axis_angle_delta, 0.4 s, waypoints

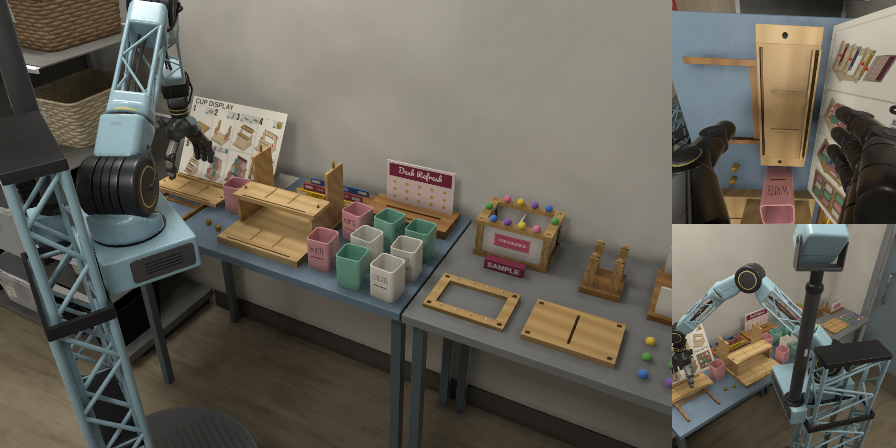R 400 644 121, 0 -1 -100, 89 45 0, 131, tips 0 -78 176, 30 76 179, 0 76 178, -30 76 179. Base. Camera -137 -1249 1020, 43 74 -52, 85 -52 -3

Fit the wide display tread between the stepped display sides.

position: 0.1 0.0 -3.6; rotation: 0.92 -0.38 0.04 0.6; gripper: 13.2; thumb: 0.0 0.1 0.0; index: 0.0 0.0 0.0; middle: 0.0 0.0 0.0; ring: 0.0 0.0 0.0
base: 0.0 0.0 0.0
